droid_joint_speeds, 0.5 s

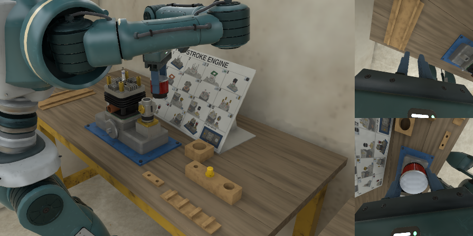R joints 96 35 -97 119 92 -85 143, 368 -96 238, 0 -1 -100, -86 -51 0, 54. L joints 103 99 -97 115 -89 95 -150, 315 471 262, 1 -1 -100, 23 -97 1, 22. Torso joints 433. Base. Camera -237 -821 619, 61 65 -46, 73 -69 0

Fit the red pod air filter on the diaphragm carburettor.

[-0.05, -0.20, 0.00, -0.03, -0.05, 0.02, 0.17, 0.60, 0.00, 0.00, 0.00, 0.00, 0.00, 0.00, 0.00, 0.80, 0.000, 0.000, 0.000, 0.000]
